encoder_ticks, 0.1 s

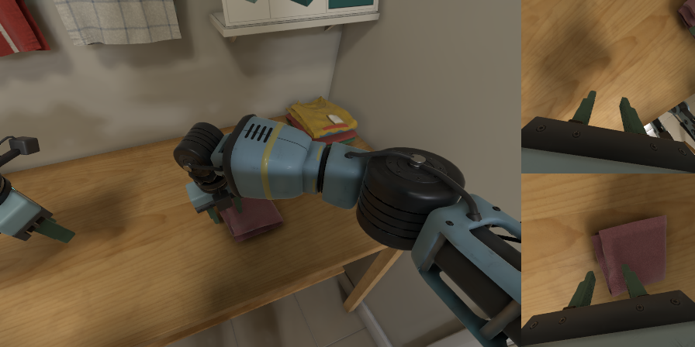R joints 107 -9 -94 60 -103 88 44, 537 78 48, 8 -11 -99, 42 -90 14, 48. L joints 103 80 -75 125 83 -82 17, 431 363 145, 21 -7 -97, -47 -88 -4, 43. Torso joints 413. Base. Head 0 45. Camera 192 0 521, 71 0 -71, 0 -100 0
3265,1950,982,2726,872,3047,2552,48,3217,2954,1196,3474,2994,1120,2244,43,413,0,0,2048,2047,2559

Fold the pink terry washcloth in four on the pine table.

3254,1949,975,2719,865,3035,2548,48,3217,2954,1196,3474,2994,1120,2244,43,413,0,0,2048,2047,2558
